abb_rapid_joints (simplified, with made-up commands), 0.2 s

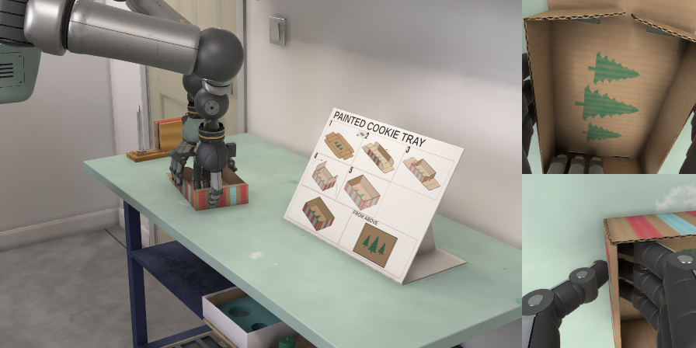R joints 77 26 -99 94 -71 -12 72, 497 -81 27, 1 9 -100, 10 99 9, 0, tips 0 -7 141, 23 10 146, 0 10 146, -23 10 146. L joints 94 11 -123 86 -57 5 -16, 534 53 45, 1 -1 -100, 100 -4 1, 126, tips 0 83 141, 23 -65 146, 0 -67 146, -23 -69 147. Torso joints 724. Base. Camera -144 -1538 628, 44 84 -32, 88 -47 0
T_ROB_R: MoveAbsJ [76.6,25.8,-99.0,93.8,-71.0,-11.6,72.0], v10, fine, tool0;
T_ROB_R: g_MoveTo 0.0;
T_ROB_R: Set_thumb [0.0,-6.9,141.5];
T_ROB_R: Set_index [23.0,10.3,146.5];
T_ROB_R: Set_middle [0.0,10.0,146.1];
T_ROB_R: Set_ring [-23.0,9.7,146.1];
T_ROB_L: MoveAbsJ [94.4,10.7,-122.9,86.5,-57.5,5.4,-16.0], v10, fine, tool0;
T_ROB_L: g_MoveTo 126.1;
T_ROB_L: Set_thumb [0.0,82.9,141.3];
T_ROB_L: Set_index [23.0,-65.4,146.4];
T_ROB_L: Set_middle [0.0,-67.1,145.9];
T_ROB_L: Set_ring [-23.0,-69.2,146.6];
Set_torso [723.8];
Set_base [0.0,0.0,0.0];

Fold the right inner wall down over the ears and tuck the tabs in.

T_ROB_R: MoveAbsJ [76.6,25.8,-99.1,93.8,-71.1,-11.6,72.0], v10, fine, tool0;
T_ROB_R: Set_thumb [0.0,16.1,127.0];
T_ROB_R: Set_index [23.0,-7.3,137.9];
T_ROB_R: Set_middle [0.0,-7.0,138.0];
T_ROB_R: Set_ring [-23.0,-6.1,138.1];
T_ROB_L: MoveAbsJ [96.3,11.1,-121.9,87.2,-59.3,7.3,-16.0], v100, fine, tool0;
T_ROB_L: Set_thumb [0.0,82.2,142.1];
T_ROB_L: Set_index [23.0,-64.2,146.4];
T_ROB_L: Set_middle [0.0,-66.0,145.9];
T_ROB_L: Set_ring [-23.0,-69.4,146.9];
Set_base [-0.1,0.0,0.0];
